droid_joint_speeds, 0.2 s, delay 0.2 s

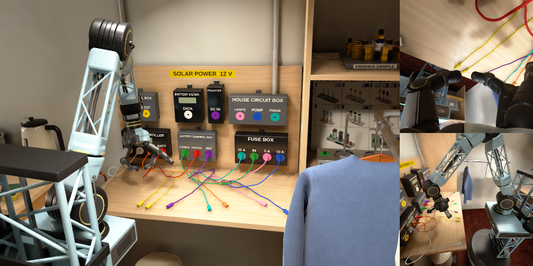R joints 14 24 32 117 -23 60 84, 547 62 123, -21 -20 -96, 61 -79 3, 18, tips 0 -22 158, 30 124 157, 0 20 161, -30 124 157. Torso joints 460. Base. Camera -755 -720 836, 87 34 -35, 35 -94 -5

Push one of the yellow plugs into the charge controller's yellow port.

[0.00, 0.03, -0.25, 0.23, 0.28, -0.23, 0.73, 0.88, 0.000, 0.000, 0.000, 0.000, 0.000, 0.000, 0.000, 0.000, 0.000, 0.000, 0.000, 0.000, -0.001, 0.000, 0.000, 0.00]
